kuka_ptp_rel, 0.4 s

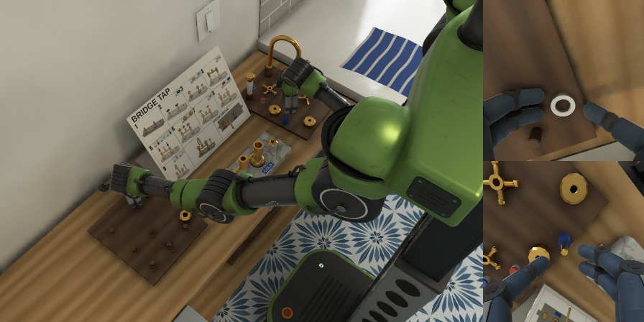R joints -2 -1 109 -27 -78 -137, 504 -255 109, 0 0 -100, -74 67 0, 35, tips 0 -27 145, 12 26 147, -12 26 146. L joints 13 39 34 38 -43 120, 721 312 13, 4 -2 -100, 90 -44 4, 43, tips 0 30 130, 12 -29 131, -12 -30 131. Torso joints 780. Base. Camera -10 644 1262, 35 -44 -83, -78 -62 0

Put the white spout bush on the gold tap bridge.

R: PTP_REL {A1 0.00, A2 0.09, A3 -0.13, A4 0.00, A5 0.00, A6 0.00}
R: GRIP(35.6)
L: PTP_REL {A1 0.01, A2 0.46, A3 -0.98, A4 0.33, A5 0.38, A6 -0.47}
L: GRIP(28.2)
L: SET_thumb({thumb_x 0.0, thumb_y -9.6, thumb_z -3.3})
L: SET_index({index_x 0.0, index_y 5.3, index_z -1.4})
L: SET_middle({middle_x 0.0, middle_y 7.4, middle_z -1.7})
